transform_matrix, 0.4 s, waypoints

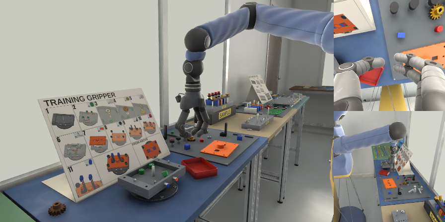R 614 -95 78, 0 0 -100, -23 -97 0, 20, tips 0 -23 158, 15 20 160, -15 21 160. Base. Camera 185 646 342, 59 -79 -19, -80 -60 -1
matrix: 0.972 -0.234 -0.002 0.614 -0.234 -0.972 -0.005 -0.095 -0.001 0.005 -1.000 0.078; gripper: 0.020; thumb: 0.000 -0.023 0.158; index: 0.015 0.020 0.160; middle: -0.015 0.021 0.160
base: 0.000 0.000 0.000

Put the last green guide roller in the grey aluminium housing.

matrix: 0.772 -0.636 0.003 0.725 -0.636 -0.772 -0.002 -0.210 0.004 0.000 -1.000 0.079; gripper: 0.021; thumb: 0.000 -0.022 0.158; index: 0.015 0.019 0.160
